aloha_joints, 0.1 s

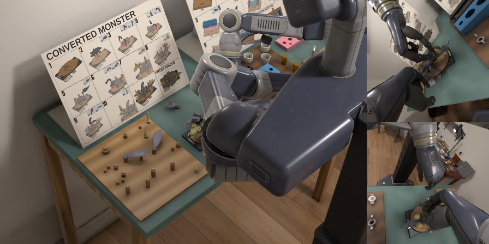R joints 42 65 -88 72 102 -92 -105, 429 -163 89, 1 1 -100, -70 71 0, 6, tips 16 35 125, 24 56 125, 6 57 126, -10 41 62, -22 39 56. L joints -40 76 -111 64 63 -107 119, 320 -119 72, -5 40 -92, -95 -29 -8, 14, tips 15 -27 125, 15 -67 126, 7 -44 74, -10 -40 66, -21 -39 60. Torso joints 648. Base. Camera -402 787 1345, 50 -46 -73, -66 -75 1
[-0.700, 1.326, -1.931, 1.119, 1.104, -1.868, 2.078, 0.14, 0.015, -0.027, 0.125, 0.015, -0.067, 0.126, 0.007, -0.044, 0.074, -0.010, -0.040, 0.066, -0.021, -0.039, 0.060, 0.725, 1.137, -1.544, 1.257, 1.778, -1.614, -1.828, 0.06, 0.016, 0.035, 0.125, 0.024, 0.056, 0.125, 0.006, 0.057, 0.126, -0.010, 0.041, 0.062, -0.022, 0.039, 0.056, 0.648, 0.000, 0.000, 0.000]

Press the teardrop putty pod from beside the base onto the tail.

[-0.700, 1.326, -1.931, 1.119, 1.104, -1.868, 2.078, 0.14, 0.015, -0.027, 0.125, 0.015, -0.067, 0.126, 0.007, -0.044, 0.074, -0.010, -0.040, 0.066, -0.022, -0.039, 0.059, 0.739, 1.131, -1.544, 1.276, 1.769, -1.601, -1.833, 0.00, 0.016, 0.038, 0.124, 0.024, 0.055, 0.125, 0.006, 0.055, 0.124, -0.010, 0.041, 0.062, -0.021, 0.039, 0.056, 0.648, 0.000, 0.000, 0.000]
